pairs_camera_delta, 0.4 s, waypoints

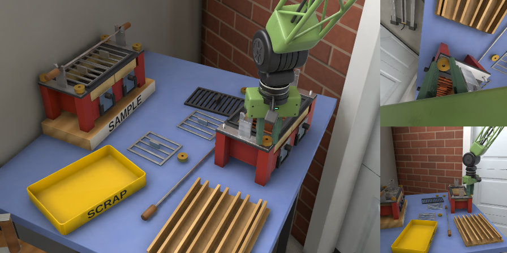R 177 37 1064, -1 80 60, -100 4 -6, 24. Base. Camera 797, 1 -80 -60

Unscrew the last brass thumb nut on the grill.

position x=+0 y=+0 z=+0 rotation rx=+0.4 ry=-30.0 rz=-22.7 grip=-24 | base forward=+0 left=+0 turn_left=+0.0
